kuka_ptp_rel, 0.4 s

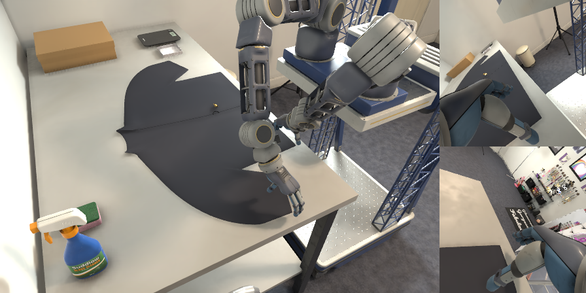R joints -17 71 29 84 23 26 -105, 590 269 48, 0 0 -100, -36 93 0, 81, tips 13 -10 103, 18 89 104, 3 90 105, -11 90 102. L joints 38 67 31 141 -59 -6 -42, 410 41 48, -22 -4 -98, -9 100 -2, 81, tips 13 10 103, 18 -89 104, 3 -89 105, -11 -90 102. Torso joints 594. Camera 995 675 743, -33 -66 -67, -89 45 -1

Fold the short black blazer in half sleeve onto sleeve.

R: PTP_REL {A1 -0.28, A2 0.13, A3 -0.16, A4 -0.48, A5 -0.11, A6 0.36, A7 0.23}
L: PTP_REL {A1 0.55, A2 0.53, A3 0.54, A4 -0.22, A5 -0.48, A6 0.88, A7 -0.03}
